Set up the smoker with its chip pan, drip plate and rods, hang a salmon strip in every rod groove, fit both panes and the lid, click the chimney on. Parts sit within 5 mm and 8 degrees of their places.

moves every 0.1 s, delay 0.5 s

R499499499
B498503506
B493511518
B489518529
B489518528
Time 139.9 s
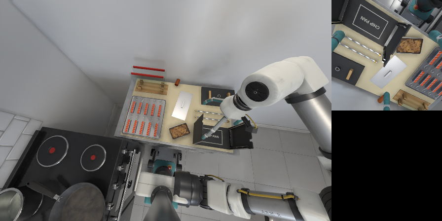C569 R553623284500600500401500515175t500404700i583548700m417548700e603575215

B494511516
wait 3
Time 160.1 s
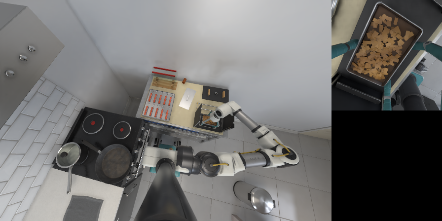C569 R592746316500600500477500403104t500435699i547529700m453529700e641651245

Rt500499500i502501500m498501500
Rt500499500i503501500m497501500
Rt500495500i508503500m492503500
Rt500492501i514506500m485506500
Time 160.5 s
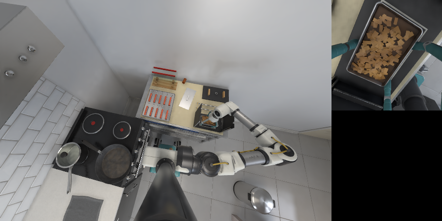C569 R592751317500600499477499403104t500435699i548529700m453529700e640652248

R498500499t500495500i514506499m485506499
Rt500501500i511505499m488505499
Rt500504500i502501500m499500500
R499497499t500504500i497499500m503498500
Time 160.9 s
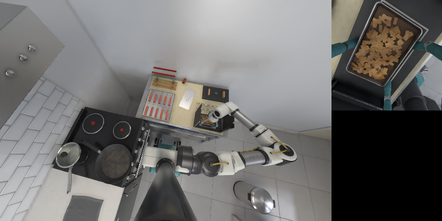C569 R592752317500600499477499403109t500432699i549530700m452530700e641652248

R499487499t500505501i492496501m507496501
R499474499499501500500t500511501i485492501m514493501
R499456500499506500500t500517501i479488501m521489501
R499442499499512500500t500515500i482490500m517490500
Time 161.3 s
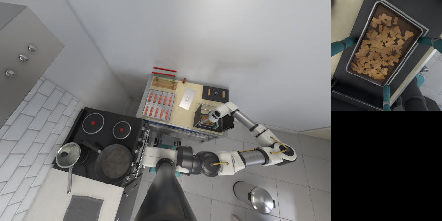C569 R592752317500600500477499403135t500427699i565537699m435537699e640652248

R499432499500518499500t500517499i485490499m516488499
R498426499500521499500t500519498i487492498m517487498
R498425499500523499500t500519498i484490497m517490497
R497425501500524500500t500501500i500500494m501500495
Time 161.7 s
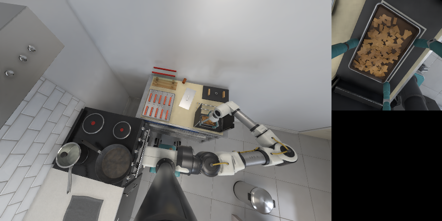C569 R592748317500600499476499403113t500435700i553531700m446532700e641652247

R494429505500524500500t500500496i500500480m500500481e498485507
R491434511500525500500t500503481i499499471m502499471e497483517
R486442520499525500500t500512470i494497477m506496476e495479529
R481450528499525500500t500511476i493496489m508495488e493479537
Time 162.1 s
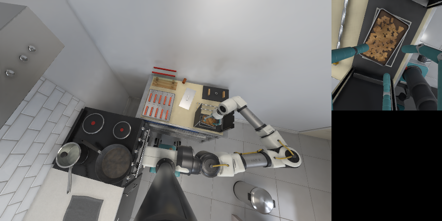C569 R592728317500600499459499409067t500456699i532519699m467519699e641649245

R476461537499526500500t500510488i493496498m507496497e489477546
R471471545500526500500t500509497i495497499e485476551
R466481553500525500500t500501499i496498499m504498499e480478558
R462490558500525499500t500503498i493496497m507496497
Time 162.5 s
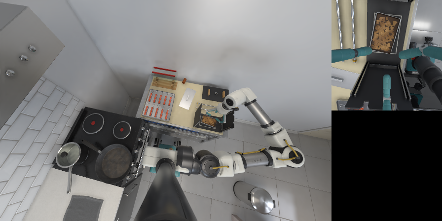C569 R590706320500600500437500423051t500464686i526515673m474515674e641645247

R460497561500524499500t500501500i499499500m501499500
R460504561501525499500t500506499i497498499m503498499
R462513559501525500500t500501501i503502502m497502502
R464521557501525500500
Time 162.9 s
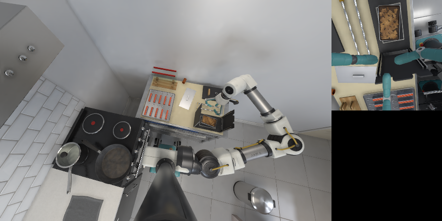C569 R583694331499600499418499443031t500477667i519511667m481511668e637637261

R467531552501525500500t500499501m497502501
R469539548501525500500
R473549542502525500500e474516536
R476555536502525500500e476520532
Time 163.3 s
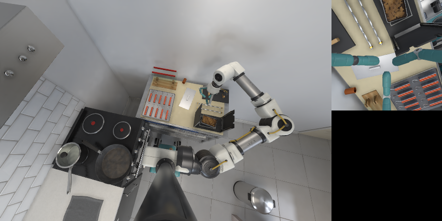C569 R572693350500600498406499467023t500480666i515509666m485508666e629632281

R479561532501525500500e478524528
R481564529501524500500e478526526
R481566527501524500500
R482566525501523499500
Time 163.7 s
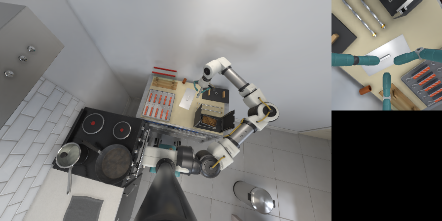C569 R562703366500600498400500493028t500480667i517510668m482510668e619633296

R485565521501519499500
R488563517501515500500
R492554511
R495541505501505500500
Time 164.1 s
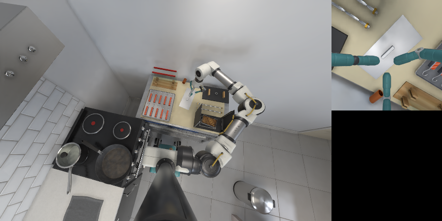C569 R556722377499600498402500520028t500480667i517510668m482510668e611639306

R498525501
hold
hold
R499501499501500500500
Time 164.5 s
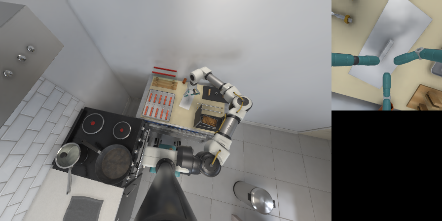C569 R552742383500600498408500540028t500480667i517510668m482510668e604648313

hold
hold
R500510499
R500521498
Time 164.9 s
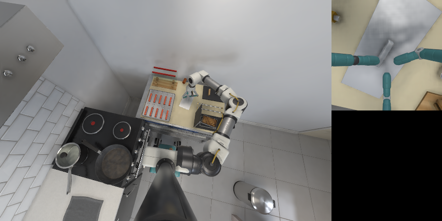C569 R552751384500600499409500542028t500480667i517510668m482510668e602654315

R500528498
R500527499
R500519499
hold
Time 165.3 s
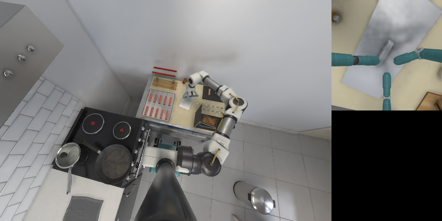C569 R552751384500600500409500542028t500480667i517510668m482510668e602654315

hold
Rt500502501i498498500m502498500
Rt500504501i496497500m504497500
hold
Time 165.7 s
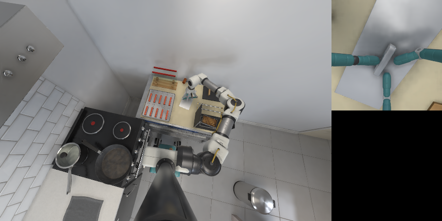C569 R552759384500600499409500542028t500480667i517510668m482510668e601658315

R498503499t500498501i496498500m504498500
Ri496498501m504498501
Ri496498501m504498501
Ri496498501m504498501
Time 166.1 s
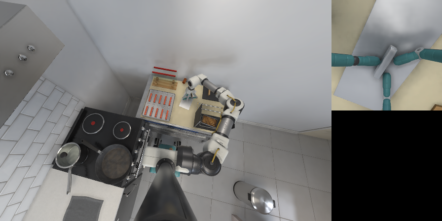C569 R552760385500600500409500542025t500481666i516509667m483510667e601659316

Rt500498502i496498501m504498501
Ri496498501m504498501
Ri496498501m504498501
Ri496498500m504498500
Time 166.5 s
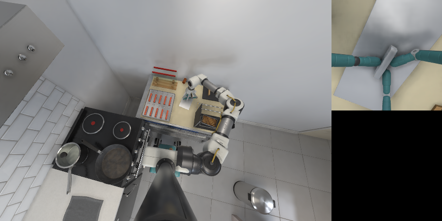C569 R552760385500600500409500542017t500482666i511506667m489506667e601659316

Ri500499500m501500500
Rt500503499i496498497m504498497
Rt500507497i492496495m508496495
Rt500509496i489494493m511494493
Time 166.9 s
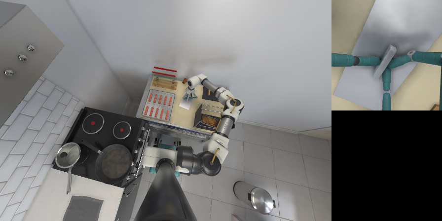C569 R552760385500600500409500542010t500481666i506504667m493504667e601659316

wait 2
R499490499
R499476499
R499458499
R499443499501499500500
R499435498500494500500
R499431499500487500500i490493493
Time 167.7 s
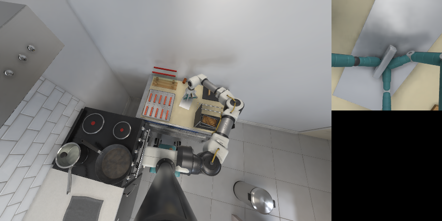C569 R552760385500600500409500542008t500482665i505503666m494503666e601659316

R499429499500480499500e504467496
R498429498500476499500e502466496
R498428498500474499500
R499429498500474500500
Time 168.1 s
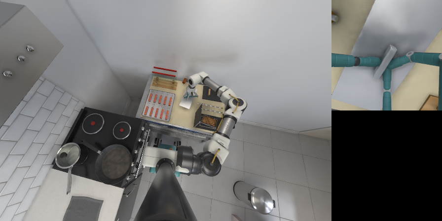C569 R552751384500600500409500542006t500482665i504503667m496503666e603654314

R501433496499473500500
R503438492499473500500
R506445487500473500500
R510453481500473500500
